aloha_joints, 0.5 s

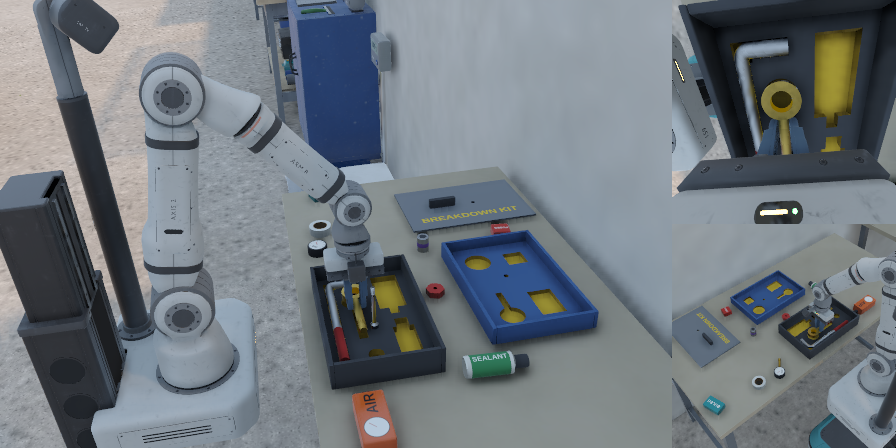R joints -4 3 136 0 41 -85, 389 24 48, 0 0 -100, 100 -1 0, 15. Torso joints 379. Base. Camera 255 -990 813, 9 86 -49, 99 -14 -7
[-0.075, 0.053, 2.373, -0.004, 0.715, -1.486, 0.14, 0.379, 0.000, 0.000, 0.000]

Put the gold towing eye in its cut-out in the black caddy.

[-0.073, 0.077, 2.387, -0.003, 0.678, -1.486, 0.06, 0.379, 0.000, 0.000, 0.000]
